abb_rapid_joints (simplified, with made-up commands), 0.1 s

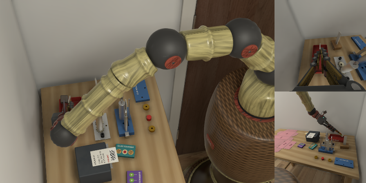R joints 1 42 30 64 -56 70 -46, 684 -230 110, -16 -78 -61, -98 20 0, 2. Torso joints 249. Camera 749 713 1359, -21 -59 -78, -95 32 0
MoveAbsJ [1.3,42.5,30.0,63.7,-56.1,69.9,-46.3], v10, fine, tool0;
g_MoveTo 2.4;
Set_torso [249.4];

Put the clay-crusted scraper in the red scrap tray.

MoveAbsJ [1.4,44.4,30.2,62.6,-56.5,69.4,-45.5], v150, fine, tool0;
g_MoveTo 0.0;
